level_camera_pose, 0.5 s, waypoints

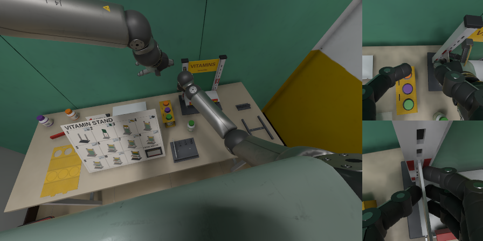R 28 625 638, 3 82 57, 99 -10 8, 1, tips 0 -10 144, 23 9 146, 0 9 146, -23 9 146. L -89 385 534, 3 71 71, 99 -12 8, 25, tips 0 22 145, 23 -102 129, 0 -20 147, -23 -102 129. Base. Camera 785, 0 84 54, 100 0 0
R507656410503582557599490508001t500500500i500500500m500500500r500500500 L478596383503571571599488508025t500500500i500500500m500500500r500500500 B500500500

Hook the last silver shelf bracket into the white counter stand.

R507656409503582558599490508017t500492501i500507500m500508500r500506500
